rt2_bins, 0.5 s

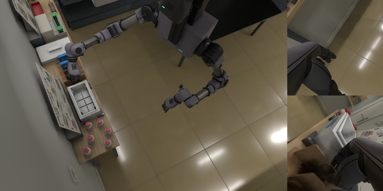R 575 -453 934, 41 -11 -90, 38 92 6, 14, tips 15 33 124, 22 61 125, 5 61 125, -11 40 66, -27 38 60. L 241 204 872, -22 25 -94, -67 66 33, 96, tips 15 12 123, 26 -105 124, 5 -106 125, -16 -106 122, -40 -102 103. Base. Camera 855 296 2369, -33 -18 -93, -63 77 7

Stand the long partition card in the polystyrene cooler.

0 128 128 128 128 128 128 255 128 134 128 127 120 128 128 120 128 128 128 128 128 128 128 128 128 128 128 128 128 0 128 128 128 128 128 128 128 128 128 128 128 128 128 128 128 128 128 128
